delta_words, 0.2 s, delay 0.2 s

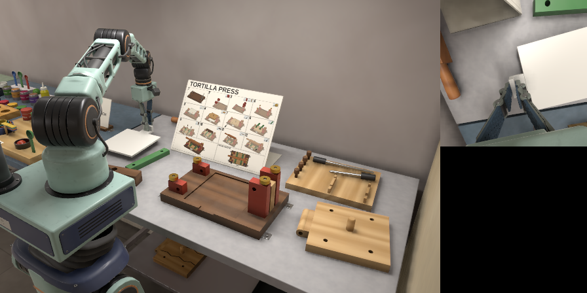R -307 599 1374, 0 100 0, -47 0 -88, 11. Base. Camera 1500, 0 45 89, 100 0 0

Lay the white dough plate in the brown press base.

R up 3 near 1 tipnear 1 close 11 B500500500
